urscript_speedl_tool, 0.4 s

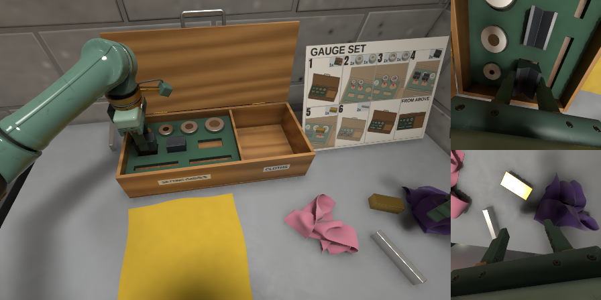R 445 404 192, 0 100 1, 86 0 52, 62. L -210 409 377, 1 100 0, 15 -1 -99, 36. Base. Head 0 50. Camera 520, 0 77 64, 100 0 0

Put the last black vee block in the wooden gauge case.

speedl(in_tool([0.000, 0.000, 0.000, 0.00, 0.00, 0.00]), a=5) # right
rq_move(111) # right
speedl(in_tool([0.000, 0.001, 0.025, 0.00, 0.00, 0.00]), a=5) # left
rq_move(196) # left
set_base([0.000, 0.000, 0.000])
set_head([0.00, 0.00])
